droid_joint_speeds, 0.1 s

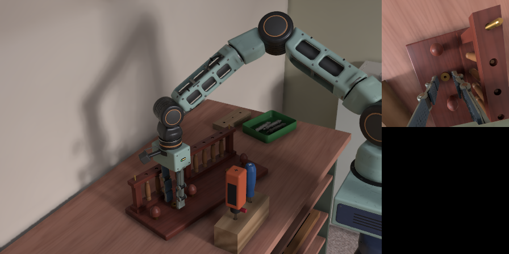R joints 16 63 54 90 -57 58 -20, 550 172 52, 0 0 -100, 97 -24 0, 37. Torso joints 430. Base. Camera -139 1143 938, 47 -74 -48, -85 -52 -4

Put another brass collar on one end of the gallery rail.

[0.02, -0.01, 0.00, 0.03, 0.00, -0.02, 0.00, 0.73, 0.000, 0.000, 0.000, 0.00]
